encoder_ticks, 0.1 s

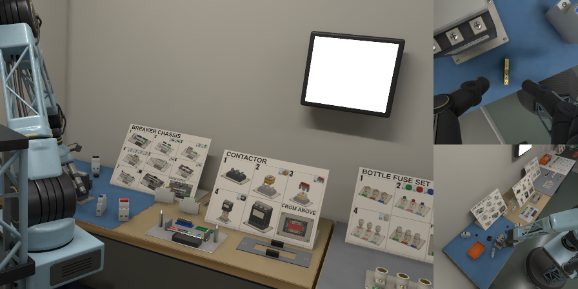R joints -87 25 -31 121 4 36 151, 366 451 80, 16 -7 -98, -11 -99 6, 51, tips 0 -38 176, 30 123 158, 0 36 178, -30 125 157. Torso joints 489. Base. Camera -426 -976 680, 74 63 -23, 66 -74 11
1063,2332,1701,3424,2093,2460,3771,51,0,-38,176,30,123,158,0,36,178,-30,125,157,489,0,0,2048

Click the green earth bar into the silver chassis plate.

1076,2340,1712,3430,2104,2443,3755,48,0,-36,176,30,124,157,0,34,178,-30,125,157,489,0,0,2048
